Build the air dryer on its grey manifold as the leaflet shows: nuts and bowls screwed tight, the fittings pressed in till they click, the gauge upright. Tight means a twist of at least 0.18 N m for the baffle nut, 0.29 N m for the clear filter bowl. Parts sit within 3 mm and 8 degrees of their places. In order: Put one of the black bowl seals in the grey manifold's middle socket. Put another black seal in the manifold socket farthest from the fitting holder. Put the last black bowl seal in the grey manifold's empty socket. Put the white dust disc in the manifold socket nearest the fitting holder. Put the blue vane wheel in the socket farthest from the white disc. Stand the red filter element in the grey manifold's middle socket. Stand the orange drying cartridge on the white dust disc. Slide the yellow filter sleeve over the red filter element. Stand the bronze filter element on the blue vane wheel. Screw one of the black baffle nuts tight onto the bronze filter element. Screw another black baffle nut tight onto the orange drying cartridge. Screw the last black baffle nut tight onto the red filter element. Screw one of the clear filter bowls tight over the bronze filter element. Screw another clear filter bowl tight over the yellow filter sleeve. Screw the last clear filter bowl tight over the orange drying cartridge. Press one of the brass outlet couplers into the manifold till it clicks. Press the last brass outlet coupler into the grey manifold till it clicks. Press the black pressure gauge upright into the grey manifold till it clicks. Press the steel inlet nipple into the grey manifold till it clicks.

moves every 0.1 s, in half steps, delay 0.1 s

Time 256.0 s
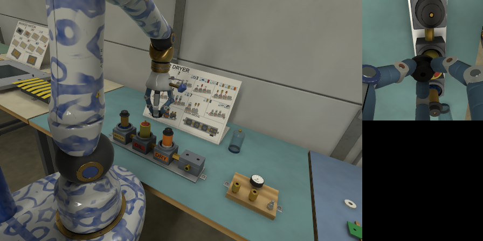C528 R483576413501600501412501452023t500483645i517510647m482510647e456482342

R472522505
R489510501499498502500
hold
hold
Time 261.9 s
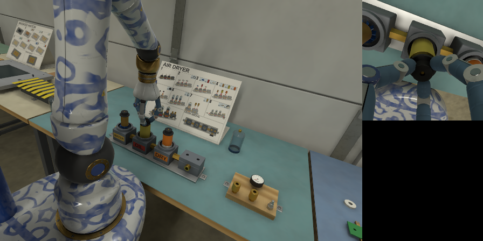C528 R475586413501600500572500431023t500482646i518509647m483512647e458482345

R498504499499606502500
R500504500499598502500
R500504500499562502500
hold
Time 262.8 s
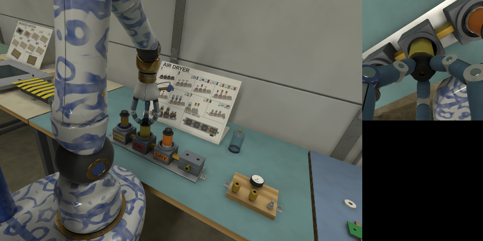C528 R475586413500600500502500400023t500482646i518508647m483511647e458482345

Rt500500499i495499497m504496497
Rt500494501i502503500m496501500
Rt500493501i504504500m495502500
Rt500493501i504505501m494502501
Ri504505501m495502501
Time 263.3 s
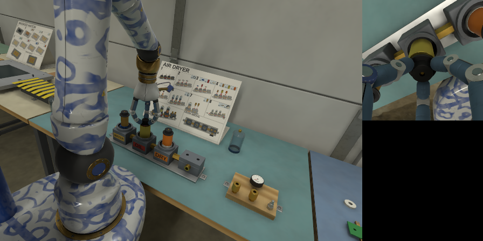C528 R475586413500600500502500400028t500478646i519510646m481512646e458482345

R500500500t500499500i502502500m499500500
R500498500500492500500t500501500i501500500
R500498500500454500500i499499500
R500496500500414500500
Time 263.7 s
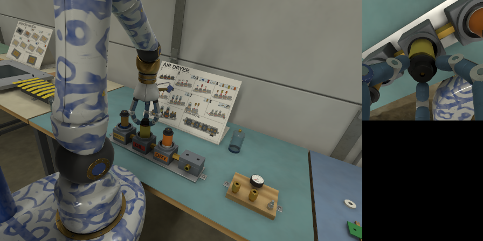C528 R475586413500600500505500400036t500474647i523514647m478513647e458482345

R500496500500398500500
R500496500500394500500
R500496500500392500500
R500498500500392500500
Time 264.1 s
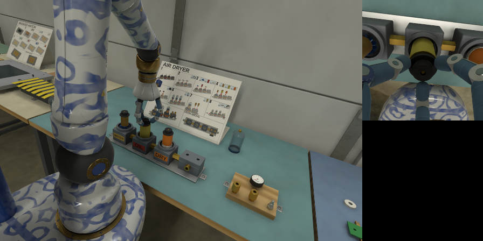C528 R475586413500600500570500429034t500475647i522513647m478513646e458482345

R500500500500394500500
R501500498500394500500
R501500498500392500500
R500500500499394502500
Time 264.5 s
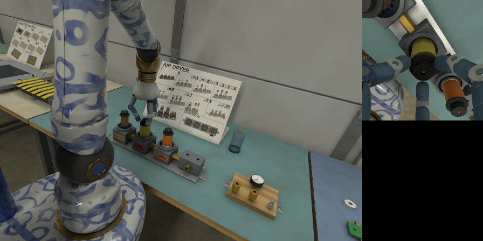C528 R475585413500600500600500503034t500475647i522513647m478513646e458482344

R499500502499394502500
R502500501500392500500
R500500500500392500500
R500500500500394500500
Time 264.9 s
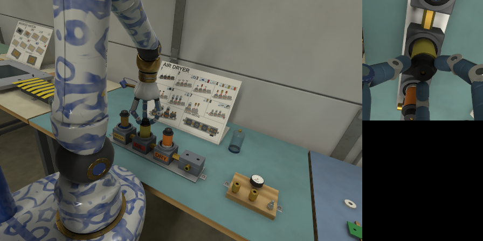C528 R475585413500600500566500576034t500475647i522513647m478513646e458482345

R500500500500392500500
R500498500500394500500
R500498500500394500500
R500500500500394500500
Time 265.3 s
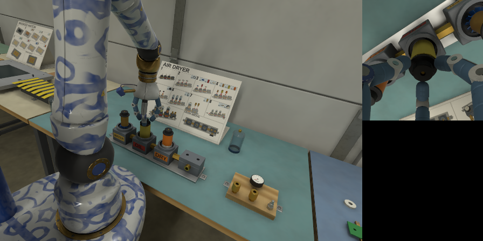C528 R475585413500600500489500599034t500475647i522513647m478513646e458482345

R500500500500394500500
R500500500500394500500
R500500500500394500500
R500500500500396500500
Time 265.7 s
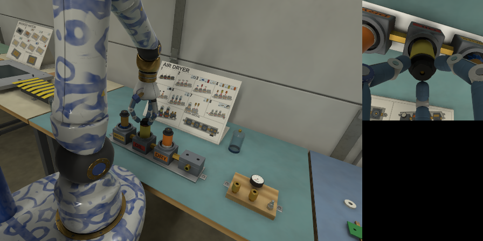C528 R475585413500600500419500559034t500475647i522513647m478513646e458482345

R500500500500392500500
R500500500502392501500
R500500500502394501500
R501502498500394500500
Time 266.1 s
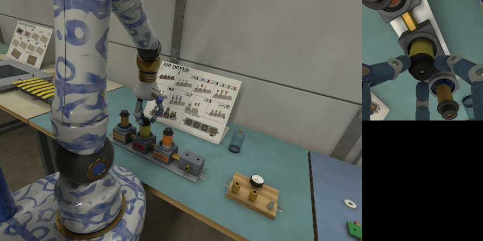C528 R475586414500600500402500482034t500475647i522513647m478513646e458482345

R500504500500394500500
R500502500500402500500
R500500500501440498500
R500500500
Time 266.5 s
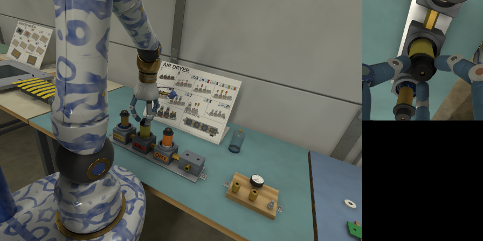C528 R475586413500600500444499417034t500475647i522513647m478513646e458482345

R500500500500498500500
hold
Rt500503500i498498500m502499500
Rt500505500i496497500m504498500
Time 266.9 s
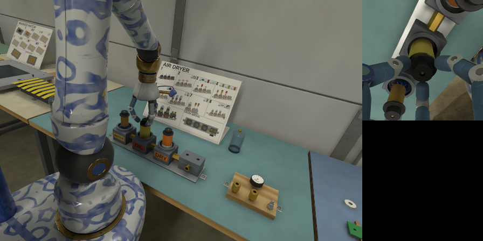C528 R475586414500600500452500412034t500475647i522513647m478513646e458482345

Rt500505500i496497500m504498500
Rt500505500i495497500m504498500
Rt500506500i495497500m504498500
Rt500506500i495497500m504498500
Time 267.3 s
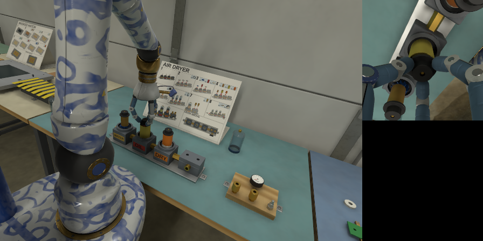C528 R475586413500600500452500412026t500480647i519511647m482511646e458482345

Rt500501499i494497499m504498500
Rt500505497i493496496m505497497
Rt500511494i486492492m513492493
Rt500518492i479488487m520489488
R500502500502506501500t500518491i478488486m521488487
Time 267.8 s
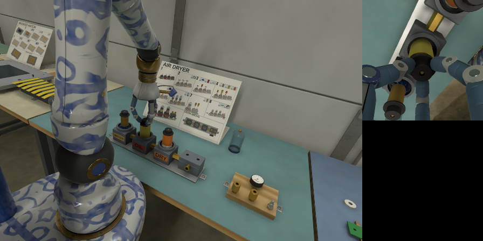C528 R475586413500600500452500412023t500481647i518510647m483510647e458482345

R500502500502544501500
R500502500500586500500
R499502502500604500500i478487487
R499502502500608500500
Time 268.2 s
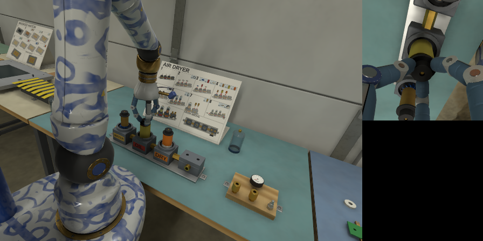C528 R475586413500600500426500433022t500482647i517510647m483510647e458482345

R499502502500608500500
R499502502500606500500
R500502500500608500500
R500502500500608500500
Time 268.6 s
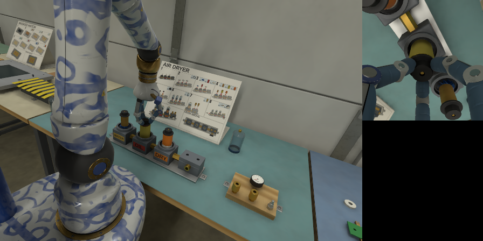C528 R475586413500600500400500508022t500482647i517510647m483510647e458482345

R499502502500608500500
R501502502500606500500
R502502501498608499500
R502502501498608499500
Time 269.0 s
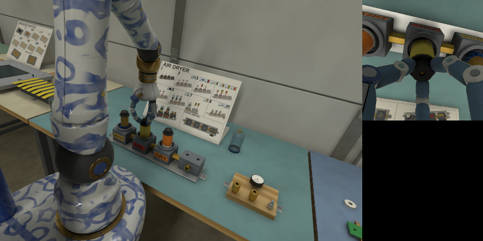C528 R475586414500600500438500578022t500482647i517510647m483510647e458482345

R502502501500608500500
R502502501500608500500
R502502501500608500500
R502502501500608500500
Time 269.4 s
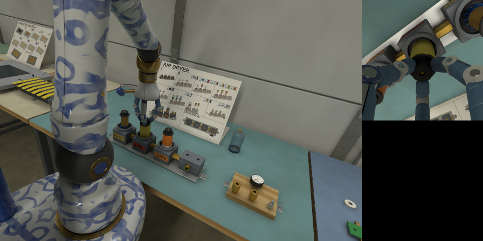C528 R475586414500600500515500599022t500482647i517510647m483510647e458482345

R502504499499608502500
R501504498499608502500
R501504498498608499500
R501504498498606499500
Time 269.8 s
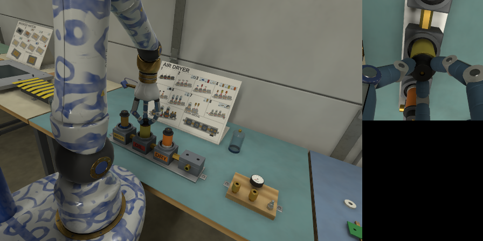C528 R475586414500600501582500557023t500482647i518510647m483510647e458482345

R501504498499606502500
R501504498499608502500
R501504498499608502500
R501504498499608502500
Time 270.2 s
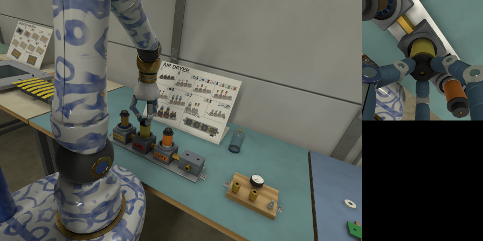C528 R475586414500600501598500479023t500482647i518510647m483510647e458482345

R499504498499606502500
R498504499498606501500
R498504499498606501500
R498504499500600500500
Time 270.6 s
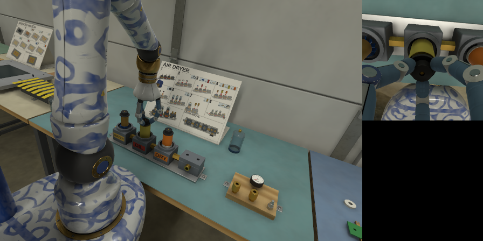C528 R475586413500600500552500414022t500482647i518510647m483510647e458482345

R498504499500560500500
R500504500499520502500
hold
hold
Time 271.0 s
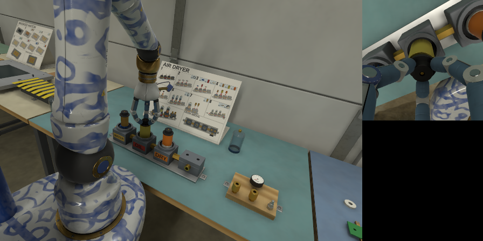C528 R475586413500600500506500400022t500482647i517510647m483510647e458482345

Rt500515493i480489489m519489489
Rt500507496i489494494m510494494
Rt500497499i500500498m500500498
Rt500493500i504502500m496503500
R498502499t500492500i505503500m495503500
Rt500493501i506503501m495503501
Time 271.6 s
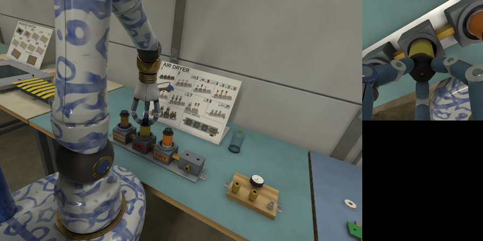C528 R475586413500600500506500400027t500478646i518510646m481511646e458482346

Rt500498500m498501500
Ri501501500
R500498500502476501500
R500498500502434501500t500501500
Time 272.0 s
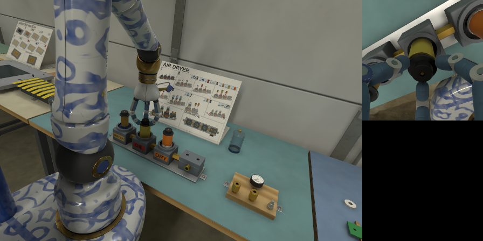C528 R475587413500600500509500400036t500474646i523513647m478512646e458482345

R502496501500404500500
R502496501500394500500
R500498500500394500500
R500500500500394500500
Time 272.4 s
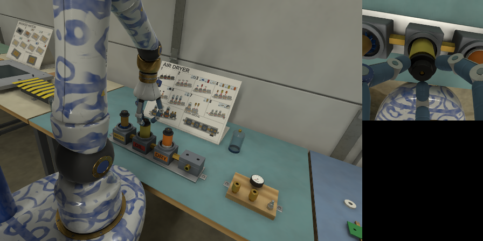C528 R475586413500600500572500431035t500475646i522513647m478512646e458482345

R500500500500394500500
R500500500502394501500
R500500500502394501500
R500500500500392500500
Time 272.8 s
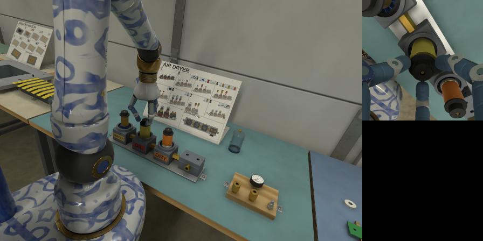C528 R475586413500600500600500506035t500475646i522513647m478512646e458482345

R500500500500394500500
R500498500500394500500
R500498500500394500500
R500500500500394500500
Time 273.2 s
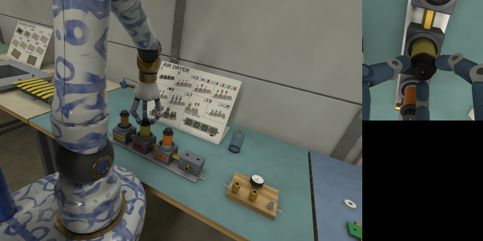C528 R475586413500600500564500577035t500475646i522513647m478512646e458482345

R500500500500396500500
R500500500500396500500
R500500500500394500500
R500500500500392500500
